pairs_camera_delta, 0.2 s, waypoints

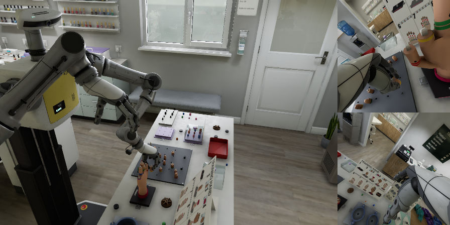R -159 29 715, -1 87 49, 97 13 -20, 104, tips 9 -10 133, 25 112 135, 7 113 135, -11 113 131. L -97 297 1283, -1 87 49, -100 1 -4, 10, tips 16 -36 135, 26 -61 136, 7 -65 136, -11 -44 65. Base. Camera 951, 1 -87 -49

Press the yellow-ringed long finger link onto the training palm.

R: position x=+0 y=+0 z=+0 rotation rx=+0.0 ry=+0.0 rz=-0.1 | L: position x=-1 y=-14 z=-15 rotation rx=+0.3 ry=+0.3 rz=+0.1 grip=-10 thumb thumb_x=+0 thumb_y=-6 thumb_z=-2 index index_x=+0 index_y=+3 index_z=-1 middle middle_x=+0 middle_y=+4 middle_z=-2 ring ring_x=+0 ring_y=+0 ring_z=+0 | base forward=+0 left=+0 turn_left=+0.0
